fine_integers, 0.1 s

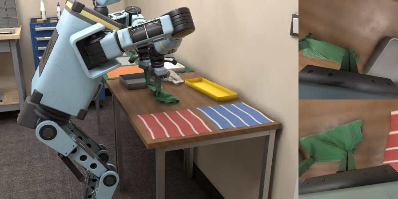R 378 -64 852, 6 9 -99, 9 -99 -9, 2. L 367 71 852, 8 -8 -99, -9 99 -9, 2. Base. Camera -146 -1612 1381, 28 90 -34, 95 -30 -1
37801,-6445,85246,-30488,-1339,-933,175,36659,7089,85188,-1449,30576,-1327,188,0,0,0

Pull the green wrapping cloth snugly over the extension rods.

37221,-6484,84446,-30516,-1347,-907,125,36217,7021,84389,-1436,30581,-1314,226,0,0,0
